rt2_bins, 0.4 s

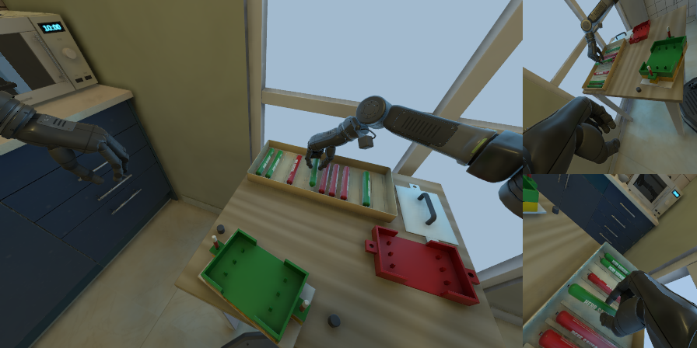R 605 -213 865, 0 0 -100, 37 93 0, 6, tips 15 31 124, 15 61 125, 7 44 65, -9 41 57, -21 41 52. L 453 298 993, 0 0 -100, -36 93 0, 17, tips 15 -31 124, 21 -63 125, 4 -63 126, -13 -63 122, -28 -66 109. Base. Head -3 35. Camera 161 -5 1272, 71 -5 -70, -6 -100 1

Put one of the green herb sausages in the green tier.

0 85 157 150 128 129 181 255 128 129 127 128 127 127 128 129 128 127 129 128 128 128 128 128 128 128 128 128 128 210 128 128 128 128 128 128 128 128 128 128 128 128 128 128 128 128 128 128 128 128
